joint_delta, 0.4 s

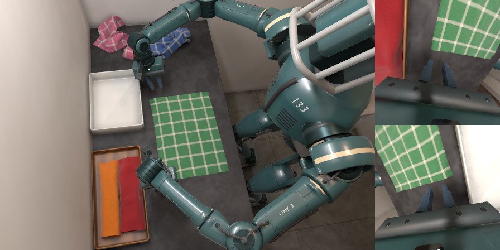R joints 70 48 -76 81 96 -91 -53, 480 -254 75, -23 24 -94, 97 -6 -25, 24. L joints 80 29 -90 78 -87 89 -39, 491 137 72, -21 -4 -98, -98 -3 21, 24. Torso joints 325. Camera 511 372 1063, -12 -40 -91, -99 15 6

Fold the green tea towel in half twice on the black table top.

R488542496616474525672503 L502472498501484493428503
